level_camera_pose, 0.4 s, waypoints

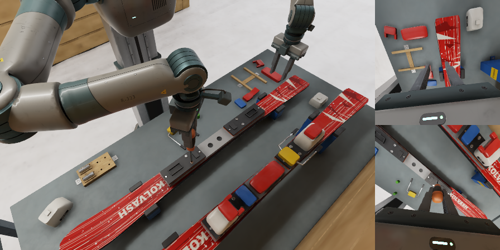R -15 536 331, 0 100 0, -33 0 -94, 29. L 385 657 743, 0 100 0, 62 0 -78, 50. Base. Camera 801, -3 81 58, 100 4 0
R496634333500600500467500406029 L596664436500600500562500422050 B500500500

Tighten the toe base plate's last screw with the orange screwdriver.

R496635333500600500467500406000
